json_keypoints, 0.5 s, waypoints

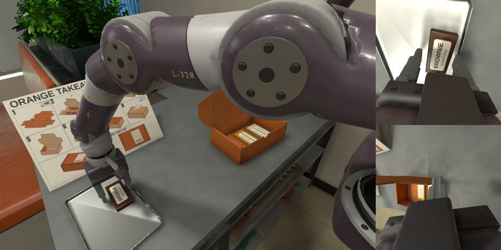R 566 -275 204, 43 44 -79, 20 -90 -39, 0. L 536 417 33, 0 0 -100, 6 -100 0, 62. Base. Camera 90 428 498, 71 -43 -56, -55 -83 -7
{"right": {"points": [514.7, -327.4, 298.8, 563.8, -265.8, 207.8, 567.8, -283.8, 199.9]}, "left": {"points": [535.6, 416.5, 153.1, 538.3, 375.8, 32.9, 533.4, 458.1, 33.2]}, "base": [0.0, 0.0, 0.000]}

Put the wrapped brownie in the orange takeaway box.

{"right": {"points": [514.8, -327.4, 298.8, 563.9, -265.6, 207.8, 567.9, -283.6, 200.0]}, "left": {"points": [535.8, 416.2, 135.3, 538.1, 383.8, 15.2, 534.2, 449.7, 15.4]}, "base": [0.1, 0.1, 0.000]}
